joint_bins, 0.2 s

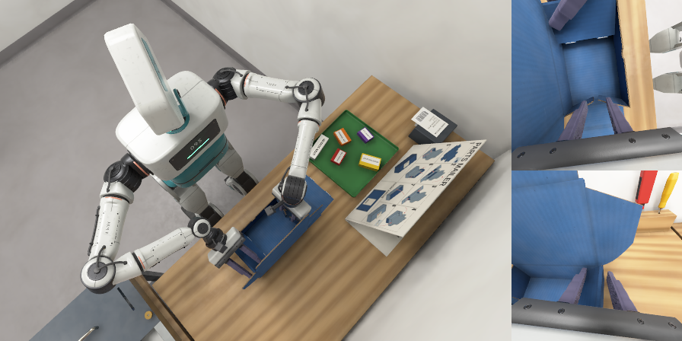R joints 108 46 -120 129 -148 63 112, 541 -148 69, 79 12 -61, -2 -98 -22, 49. L joints 108 23 -103 86 -71 82 -31, 491 73 81, 0 -7 -100, -100 4 0, 45. Torso joints 286. Base. Camera 655 -132 1212, -30 20 -93, 72 69 -8

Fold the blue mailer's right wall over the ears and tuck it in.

129 98 119 119 136 158 118 59 128 128 128 128 128 128 128 89 128 128 128 128
